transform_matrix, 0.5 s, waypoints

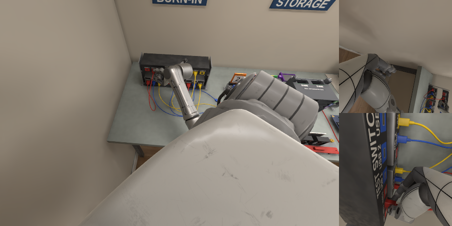R 612 -465 150, 99 13 -6, -7 4 -100, 2, tips 16 37 133, 17 63 135, 7 48 68, -11 46 60. L 206 227 51, 33 -93 15, -67 -11 74, 104, tips 9 10 133, 25 -112 135, 6 -113 135, -11 -113 131. Base. Head -47 59. Camera 99 -49 751, 36 -38 -85, -73 -69 0
right matrix: 0.127 -0.066 0.990 0.612 -0.991 0.037 0.130 -0.465 -0.045 -0.997 -0.060 0.150; gripper: 0.002; thumb: 0.016 0.037 0.133; index: 0.017 0.063 0.135; middle: 0.007 0.048 0.068; ring: -0.011 0.046 0.060
left matrix: 0.671 -0.666 0.327 0.206 0.343 -0.111 -0.933 0.227 0.657 0.738 0.154 0.051; gripper: 0.104; thumb: 0.009 0.010 0.133; index: 0.025 -0.112 0.135; middle: 0.006 -0.113 0.135; ring: -0.011 -0.113 0.131
base: 0.000 0.000 0.000
head: -0.814 1.022

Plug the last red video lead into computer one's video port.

right matrix: 0.127 -0.066 0.990 0.581 -0.991 0.037 0.130 -0.452 -0.045 -0.997 -0.060 0.150; gripper: 0.009; thumb: 0.015 0.032 0.134; index: 0.016 0.068 0.135; middle: 0.007 0.048 0.076; ring: -0.011 0.044 0.069
left matrix: 0.671 -0.666 0.327 0.206 0.344 -0.111 -0.932 0.227 0.657 0.738 0.154 0.051
